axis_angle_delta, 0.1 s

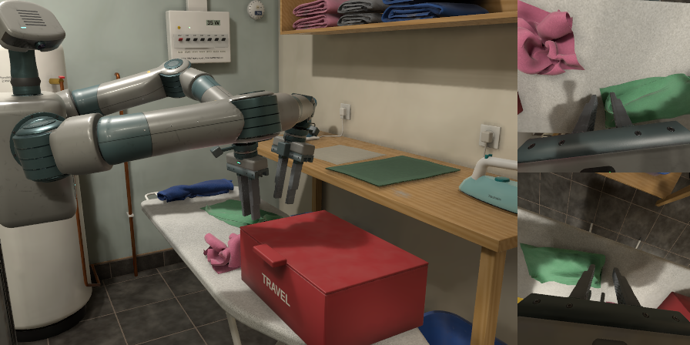R 676 -166 962, -18 4 -98, 17 -98 -7, 43. L 567 -172 934, 8 1 -100, -19 98 0, 31. Base. Camera 38 -1261 1369, 44 86 -25, 89 -46 -2

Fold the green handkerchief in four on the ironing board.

right position: 0.0 0.0 0.0
left position: 0.7 1.3 -0.8; rotation: -0.34 0.94 0.00 1.2; gripper: 3.4
base: 0.0 0.0 0.0
